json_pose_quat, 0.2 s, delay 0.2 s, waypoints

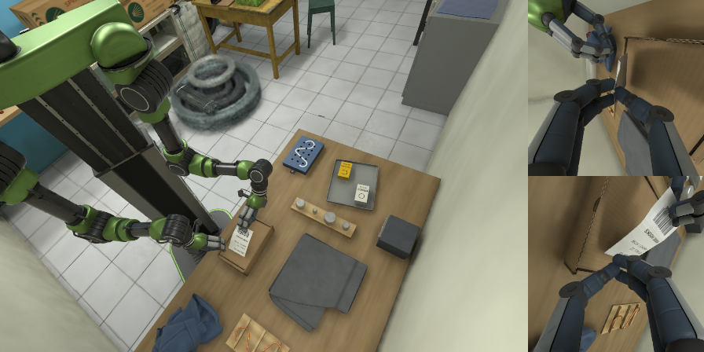R 377 131 924, 33 55 -77, 39 66 64, 0, tips 0 -4 145, 12 4 147, -12 5 146. L 373 245 945, 38 -82 -43, -17 39 -90, 0, tips 0 5 145, 12 -8 146, -12 -6 146. Base. Camera 829 213 1873, -54 20 -82, 55 82 -16
{"right": {"position": [0.377, 0.131, 0.924], "rotation": [0.089, 0.249, 0.906, 0.329], "gripper": 0.000, "thumb": [0.000, -0.004, 0.145], "index": [0.012, 0.004, 0.147], "middle": [-0.012, 0.005, 0.146]}, "left": {"position": [0.373, 0.245, 0.945], "rotation": [0.116, -0.176, 0.826, -0.523], "gripper": 0.000, "thumb": [0.000, 0.005, 0.145], "index": [0.012, -0.008, 0.146], "middle": [-0.012, -0.006, 0.146]}, "base": [0.000, 0.000, 0.000]}

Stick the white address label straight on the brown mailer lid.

{"right": {"position": [0.389, 0.157, 0.915], "rotation": [0.090, 0.249, 0.907, 0.328], "thumb": [0.000, -0.003, 0.144], "index": [0.012, 0.003, 0.146], "middle": [-0.012, 0.003, 0.146]}, "left": {"position": [0.367, 0.252, 0.917], "rotation": [0.111, -0.180, 0.852, -0.479], "gripper": 0.001, "thumb": [0.000, -0.003, 0.142], "index": [0.012, -0.001, 0.143], "middle": [-0.012, 0.004, 0.141]}}
